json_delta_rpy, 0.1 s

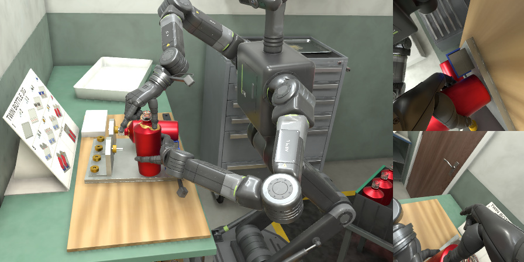R 477 146 223, 18 11 -98, 86 46 21, 72, tips 15 -12 123, 16 105 124, 6 44 74, -10 41 66, -22 39 59. L 445 81 94, 73 -62 -28, 66 75 5, 67, tips 15 0 124, 20 -83 126, 3 -82 125, -13 -83 121, -28 -87 109. Base. Camera 554 1194 762, -21 -86 -46, -98 21 5

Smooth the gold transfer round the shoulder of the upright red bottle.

{"right": {"position": {"x": 0.0, "y": 0.3, "z": -0.4}}, "left": {"grip": 0.55}}
